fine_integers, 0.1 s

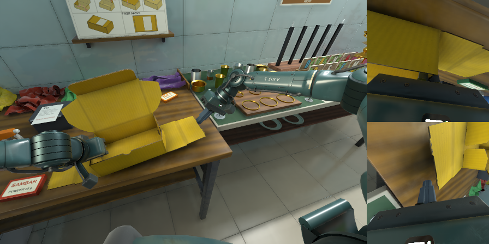R 543 -246 43, 14 58 -80, 0 81 59, 0. L 507 129 27, 58 -12 -81, -1 99 -15, 2. Base. Camera 109 -28 438, 72 -25 -64, -33 -95 0
54339,-24617,4261,609,28608,9304,0,50710,12941,2741,-666,25209,-1832,214,0,0,0

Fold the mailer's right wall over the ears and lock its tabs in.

54245,-21832,2762,613,28619,9299,0,50721,13151,2716,-1071,25173,-3085,0,7,-7,-1
